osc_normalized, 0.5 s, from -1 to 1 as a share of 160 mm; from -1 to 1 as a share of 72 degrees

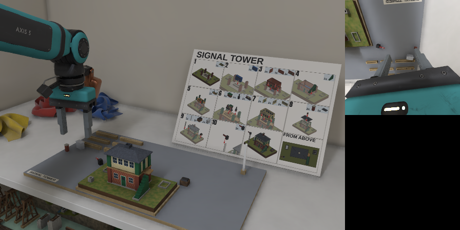R 642 3 83, -1 -1 -100, -1 100 -1, 63. Camera -62 -475 450, 89 27 -36, 29 -96 2

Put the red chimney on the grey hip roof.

[0.077, 0.167, -0.128, 0.000, 0.000, -0.149, -0.14]
